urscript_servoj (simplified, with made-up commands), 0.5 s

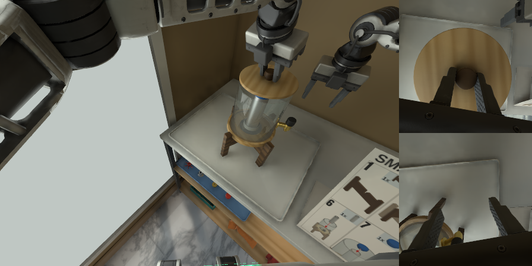R joints 105 61 -114 85 -88 76 59, 501 -402 998, 10 -7 -99, -59 -81 0, 70. L joints 102 -15 -93 56 -86 69 21, 492 -208 1097, 26 -32 -91, -78 -63 0, 29. Torso joints 466. Base. Head -3 52. Camera 116 -4 1333, 62 -3 -78, -5 -100 0
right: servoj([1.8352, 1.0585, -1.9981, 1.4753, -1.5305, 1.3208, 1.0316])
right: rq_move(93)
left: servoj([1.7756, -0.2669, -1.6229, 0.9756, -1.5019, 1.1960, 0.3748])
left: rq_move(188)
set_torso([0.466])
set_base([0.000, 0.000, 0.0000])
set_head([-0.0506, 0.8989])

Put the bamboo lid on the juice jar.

right: servoj([1.8358, 1.0591, -1.9981, 1.4771, -1.5312, 1.3212, 1.0330])
left: servoj([1.7651, -0.1922, -1.6518, 1.1286, -1.5742, 1.0932, 0.4763])
left: rq_move(255)
set_head([-0.0499, 0.8960])
